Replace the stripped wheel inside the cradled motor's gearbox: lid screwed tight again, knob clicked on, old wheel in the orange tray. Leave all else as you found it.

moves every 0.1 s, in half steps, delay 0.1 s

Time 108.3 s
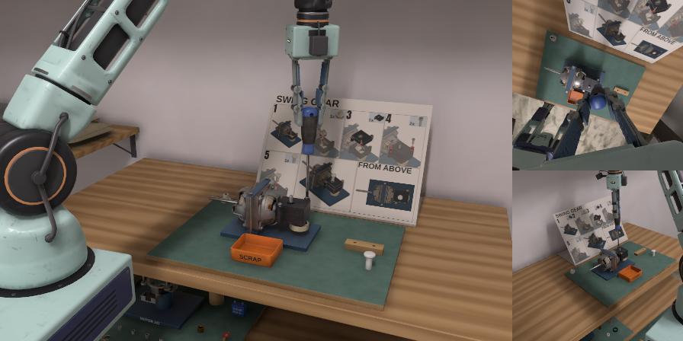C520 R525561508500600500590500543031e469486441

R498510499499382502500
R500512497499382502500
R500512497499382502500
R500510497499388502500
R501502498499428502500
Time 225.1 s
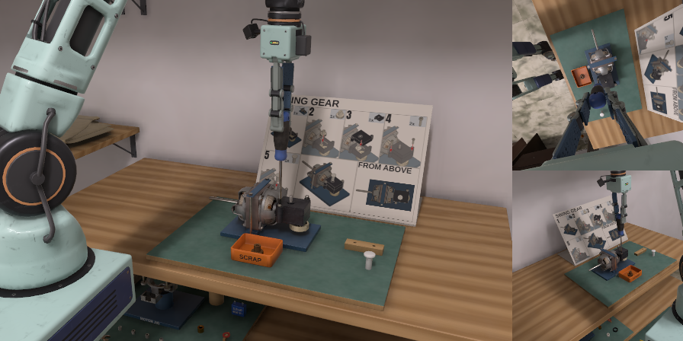C520 R510560497499600499559501581031e456474431

R500510503501618498500
R500510503500618500500
R502510501500618500500
R502510501501618498500
R500510500501618498500
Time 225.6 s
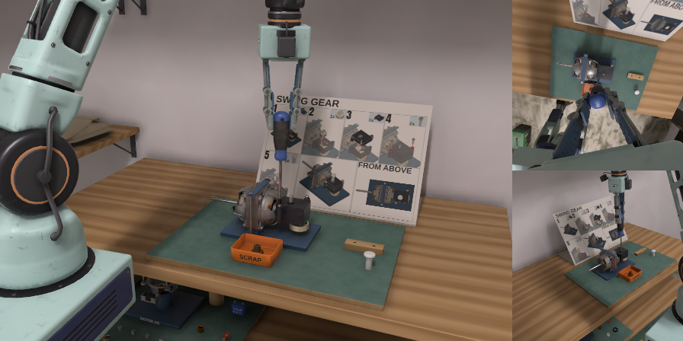C520 R510560497499600501599501485031e452473434

R502510501500618500500
R502510501500616500500
R500510500498616499500
R500510500500618497500
R500510500500618500500
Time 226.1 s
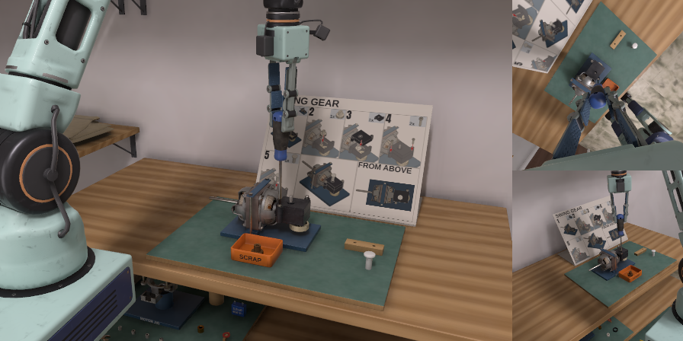C520 R510560497501600501532500405031e448473436

R502510501500618500500
R500510500498618499500
R499508502500618497500
R500508500501618498500
R500508500501618498500
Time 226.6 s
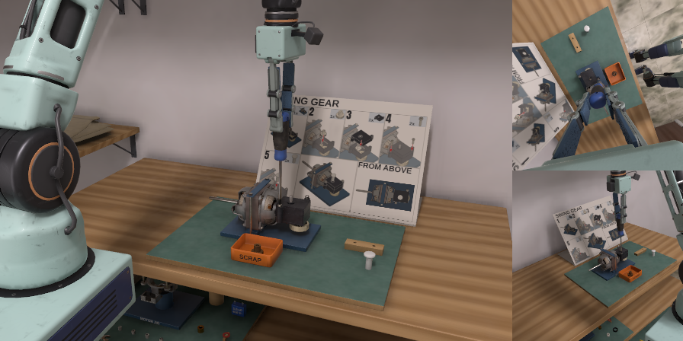C520 R510561497502600500430501428031e445474440

R499508502500618500500
R499508502498618499500
R499506502500608497500
R499498502500570497500e495500506
R500490503500518500500
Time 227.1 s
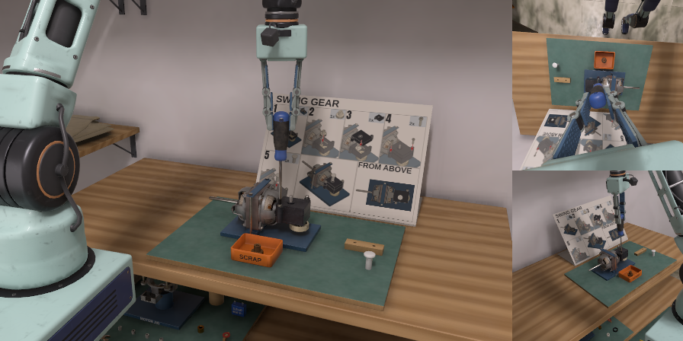C520 R510561497501600498401501514031e442475444

R502484501500456500500
R500486500500408500500
R500488500500388500500
R500490500499384502500
R500494500499386502500
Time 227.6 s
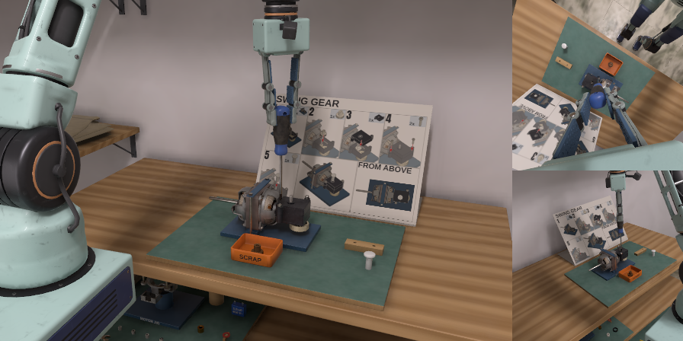C520 R510557497502600499419501441031e444474440

R502498501500386500500
R502500501500384503500
R500500500499384502500
R500500500500384500500
R499500502500382500500
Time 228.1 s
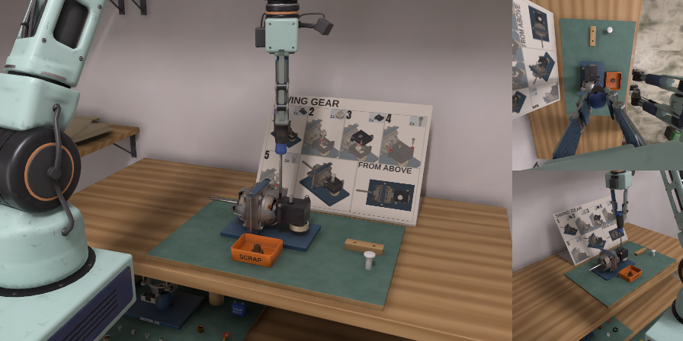C520 R510557497502600501514500401031e448473436

R500500500499384502500
R500500500499384502500
R500500500499382502500
R499500502500384500500
R499500502500382500500
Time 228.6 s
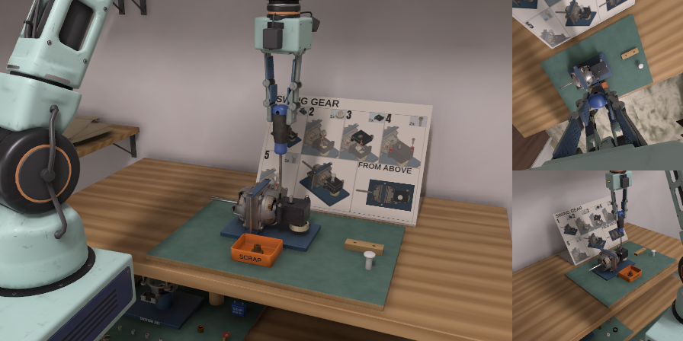C520 R510557497500600501595500468031e451473433

R500500500500386500500
R500502500499382502500
R498506499499382502500
R498508499500384500500
R498508499500386500500
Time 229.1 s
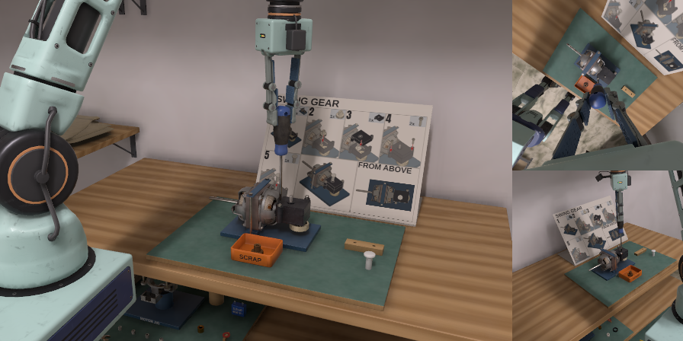C520 R510558497499600500572501570031e455473431

R498506499499386502500
R500508500499390502500
R500514500500430500500
R498518499
R500512500
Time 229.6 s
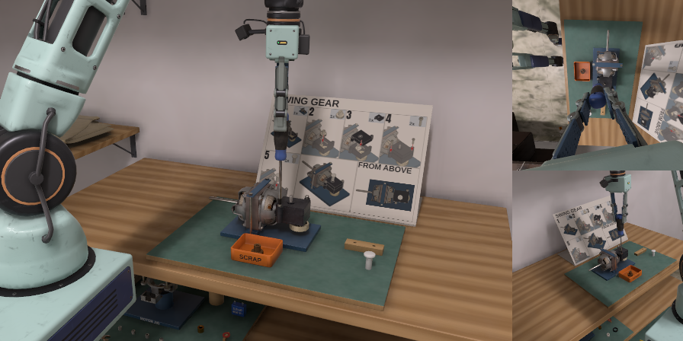C520 R510560497500600498507502600031e458474430

hold
hold
R502510501500548500500
R502512501500598500500
R502512501500618500500
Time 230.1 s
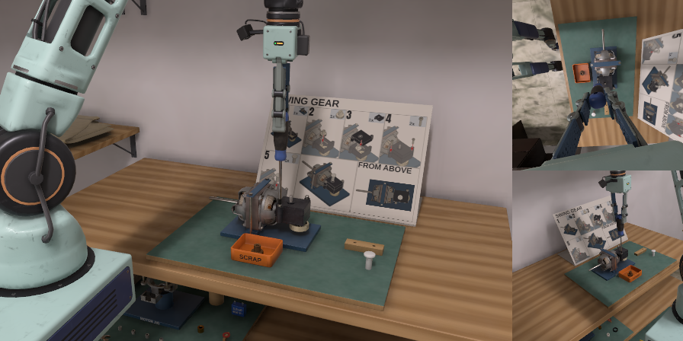C520 R510560497499600499540501591031e457474431

R502510501500618500500
R502510501500618500500
R502510501500618500500
R502510501501620498500
R502510501501620498500
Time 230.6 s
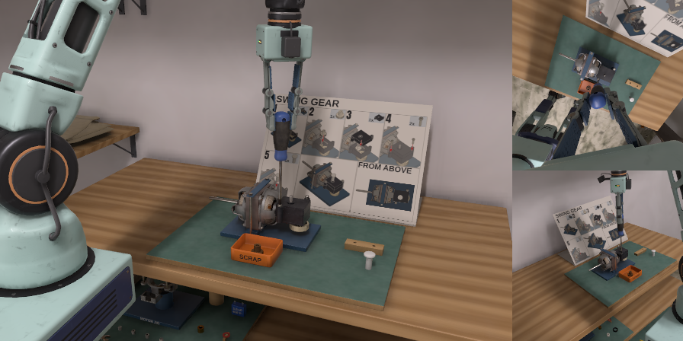C520 R510560497499600501600501507031e453473433

R502510501500618500500
R502510501500618500500
R500510500501620498500
R500510500501622498500
R502510501500620500500
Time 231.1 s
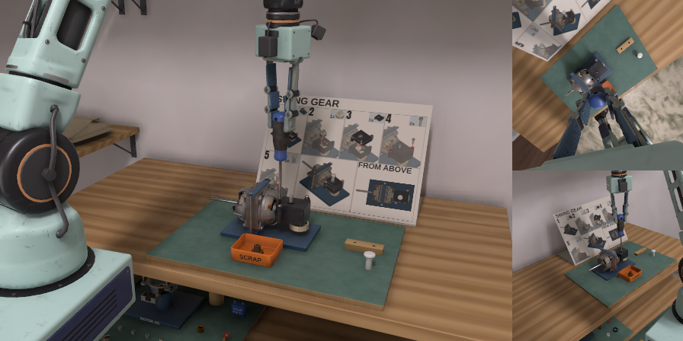C520 R510561497501600501551501414031e449473436

R502510501500618500500
R500510500501618498500
R500510500501620498500
R502510501500622500500
R500510503500618500500
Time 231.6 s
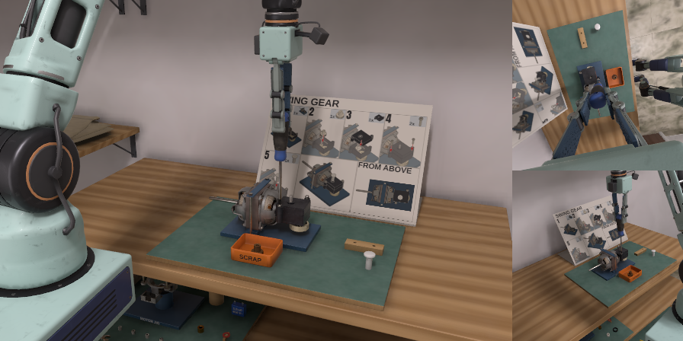C520 R510561497501600500448500415031e446474440

R499510502501620498500
R499510502500618497500
R499510502501620498500
R500510503501612498500
R500510503501570498500
